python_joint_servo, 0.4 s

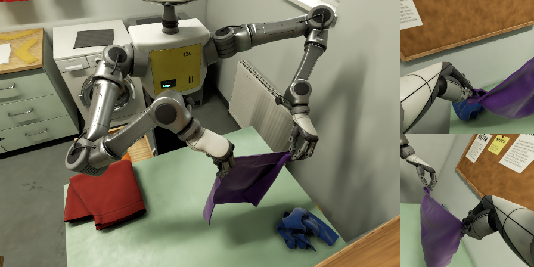R joints 61 37 -31 122 57 -85 35, 628 -31 1216, 15 18 -97, 72 66 23, 0, tips 18 45 134, 26 54 136, 8 54 137, -11 52 131. L joints 95 90 -119 128 6 -28 127, 618 276 1111, 27 -37 -89, -96 -7 -26, 0, tips 19 -52 133, 25 -66 137, 6 -64 132, -11 -61 131. Torso joints 780. Base. Camera 913 -241 1748, -60 28 -75, 38 92 5
right.servo_j([1.070, 0.649, -0.542, 2.124, 0.992, -1.487, 0.607])
right.gripper.move(0.000)
right.move_thumb(0.018, 0.045, 0.134)
right.move_index(0.026, 0.054, 0.136)
right.move_middle(0.008, 0.054, 0.137)
right.move_ring(-0.011, 0.052, 0.131)
left.servo_j([1.658, 1.574, -2.077, 2.231, 0.106, -0.494, 2.216])
left.gripper.move(0.000)
left.move_thumb(0.019, -0.052, 0.133)
left.move_index(0.025, -0.066, 0.137)
left.move_middle(0.006, -0.064, 0.132)
left.move_ring(-0.011, -0.061, 0.131)
torso.move(0.780)
base.move(0.000, 0.000, 0.000)

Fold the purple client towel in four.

right.servo_j([1.158, 0.651, -0.539, 2.045, 1.182, -1.491, 0.395])
right.move_thumb(0.024, 0.086, 0.110)
right.move_index(0.018, 0.029, 0.123)
right.move_middle(0.005, 0.038, 0.128)
left.servo_j([1.417, 1.566, -1.892, 2.132, -0.098, -0.285, 2.381])
left.move_thumb(0.024, -0.090, 0.109)
left.move_index(0.021, -0.035, 0.123)
left.move_middle(0.006, -0.060, 0.130)
